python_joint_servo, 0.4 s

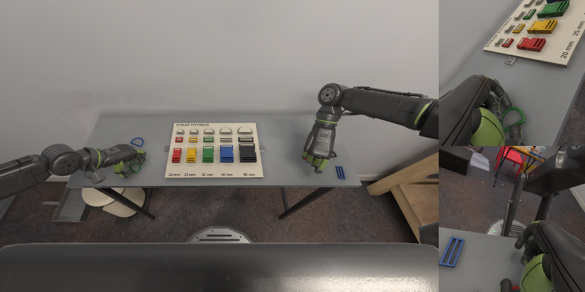R joints 84 52 -109 83 114 -96 -125, 368 -335 33, -10 -16 -98, -92 40 2, 32, tips 16 14 109, 16 80 109, 6 43 74, -10 40 66, -22 39 60. L joints 25 81 -58 116 77 -26 -2, 363 295 -4, -6 -12 -99, -83 56 -1, 16, tips 17 -25 106, 18 -67 108, 6 -45 64, -10 -42 58, -22 -41 52. Torso joints 415. Base. Head 0 57. Camera 92 0 570, 54 0 -84, 0 -100 0
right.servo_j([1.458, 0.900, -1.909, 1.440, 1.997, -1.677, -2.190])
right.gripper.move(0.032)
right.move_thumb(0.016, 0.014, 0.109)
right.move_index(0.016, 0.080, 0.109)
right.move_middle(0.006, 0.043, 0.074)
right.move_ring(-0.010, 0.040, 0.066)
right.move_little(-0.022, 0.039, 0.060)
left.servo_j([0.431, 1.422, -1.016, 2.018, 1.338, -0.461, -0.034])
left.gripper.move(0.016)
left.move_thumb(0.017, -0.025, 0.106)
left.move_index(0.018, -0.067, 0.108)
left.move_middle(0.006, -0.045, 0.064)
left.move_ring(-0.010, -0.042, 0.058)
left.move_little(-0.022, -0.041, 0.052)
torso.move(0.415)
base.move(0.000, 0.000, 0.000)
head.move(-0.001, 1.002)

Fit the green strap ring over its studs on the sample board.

right.servo_j([1.481, 1.035, -1.968, 1.474, 1.845, -1.720, -2.508])
right.gripper.move(0.033)
right.move_index(0.016, 0.080, 0.110)
right.move_middle(0.006, 0.044, 0.073)
right.move_little(-0.021, 0.039, 0.059)
left.servo_j([0.207, 1.427, -0.825, 2.129, 0.781, -0.500, 0.671])
left.gripper.move(0.001)
left.move_thumb(0.017, -0.026, 0.106)
left.move_index(0.019, -0.062, 0.107)
left.move_little(-0.021, -0.041, 0.052)
torso.move(0.414)
